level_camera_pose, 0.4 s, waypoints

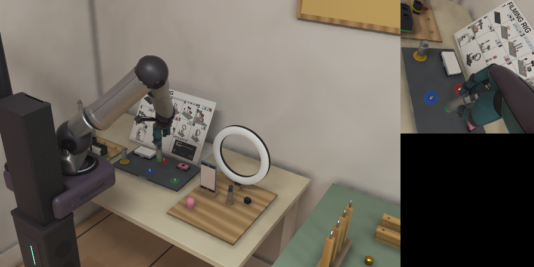R -159 882 1541, -1 100 1, -21 -1 98, 17, tips 15 29 124, 24 60 126, 6 62 125, -10 42 56, -22 42 51. Base. Camera 1781, 1 47 88, 100 -2 0
R460721635499600501479499598017t500500500i500500500m500500500r500500500l500500500 B500500500

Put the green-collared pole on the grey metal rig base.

R476726622499600500479500598002t503520493i498488496m500492497l501499501
